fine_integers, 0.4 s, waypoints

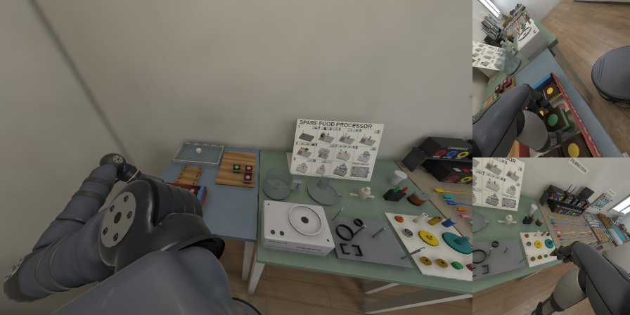R 542 -154 352, 0 0 -100, 100 0 0, 96, tips 15 -12 123, 21 106 124, 4 106 125, -13 107 122, -28 104 102. L 51 558 87, 0 0 -100, -73 69 0, 22, tips 15 -21 125, 15 -72 126, 7 -44 68, -10 -41 61, -22 -40 56. Base. Head 54 41. Camera 99 69 660, 44 61 -66, 81 -59 0
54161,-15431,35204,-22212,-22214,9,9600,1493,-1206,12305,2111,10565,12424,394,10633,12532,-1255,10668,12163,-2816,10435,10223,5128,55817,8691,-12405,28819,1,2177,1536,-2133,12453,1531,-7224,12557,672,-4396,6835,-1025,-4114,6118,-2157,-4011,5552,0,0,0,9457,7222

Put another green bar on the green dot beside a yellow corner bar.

54159,-15458,35202,-22212,-22214,7,9600,1492,-1200,12307,2112,10562,12425,393,10631,12533,-1256,10666,12164,-2816,10434,10224,5192,55873,8069,-12410,28836,17,689,1487,-2610,12339,1573,-6818,12505,670,-4397,6826,-1043,-4140,6117,-2120,-4009,5541,0,4,-3,9446,7222
